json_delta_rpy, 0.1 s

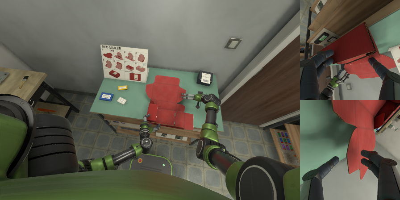R 649 -183 105, 33 81 -48, -55 58 60, 53, tips 0 -36 146, 12 34 147, -12 34 147. L 404 37 70, 70 -32 -64, 59 76 27, 86, tips 0 55 145, 12 -47 147, -12 -49 147. Base. Camera 97 10 935, 48 8 -87, 17 -99 0

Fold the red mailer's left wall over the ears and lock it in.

{"right": {"position": {"x": -6.1, "y": 13.9, "z": 4.5}, "rotation": {"roll": -1.3, "pitch": -1.0, "yaw": 1.3}}, "left": {"grip": 0.56}}
